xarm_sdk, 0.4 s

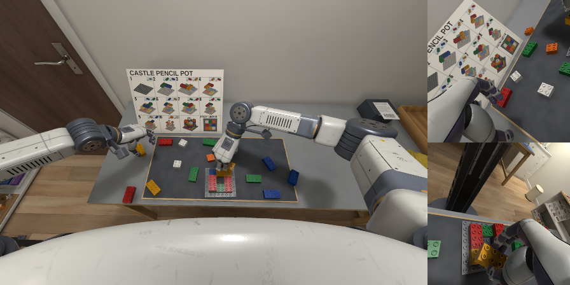R 396 -57 96, 1 0 -100, -83 56 0, 26, tips 15 23 124, 24 64 126, 6 65 125, -10 42 57, -22 42 51. L 451 260 141, 0 0 -100, -82 57 0, 54, tips 15 -12 125, 24 -81 126, 7 -82 125, -10 -40 66, -21 -39 59. Base. Head -1 58. Camera 119 -1 697, 53 -1 -85, -2 -100 0
right.set_servo_cartesian([395.6, -57.5, 95.9, -179.7, 0.3, -124.1])
right.set_gripper_position(231)
right.move_thumb(14.7, 23.2, 124.2)
right.move_index(24.4, 63.6, 126.1)
right.move_middle(6.1, 65.0, 125.2)
right.move_ring(-10.1, 42.1, 56.5)
right.move_little(-21.7, 41.7, 51.5)
left.set_servo_cartesian([450.9, 260.4, 140.9, 179.8, -0.1, -124.7])
left.set_gripper_position(477)
left.move_thumb(14.7, -12.3, 124.9)
left.move_index(23.5, -80.8, 125.6)
left.move_middle(6.7, -81.6, 125.4)
left.move_ring(-9.8, -39.9, 65.9)
left.move_little(-20.9, -38.7, 59.4)
base.move(0.0, 0.0, 0.0)
head.move(-1.2, 57.9)

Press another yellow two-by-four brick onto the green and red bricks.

right.set_servo_cartesian([331.1, -54.0, 96.7, -179.8, -0.2, -97.8])
right.set_gripper_position(99)
right.move_thumb(17.8, 47.8, 117.2)
right.move_index(22.2, 50.0, 121.9)
right.move_middle(5.6, 55.3, 121.4)
right.move_ring(-10.5, 42.4, 56.2)
right.move_little(-21.1, 40.9, 52.1)
left.set_servo_cartesian([451.2, 260.5, 141.0, 179.8, -0.1, -124.7])
left.set_gripper_position(480)
left.move_thumb(14.8, -12.1, 124.9)
left.move_index(23.5, -81.0, 125.6)
left.move_middle(6.6, -81.8, 126.0)
left.move_ring(-9.9, -39.8, 65.9)
left.move_little(-20.6, -38.8, 59.5)
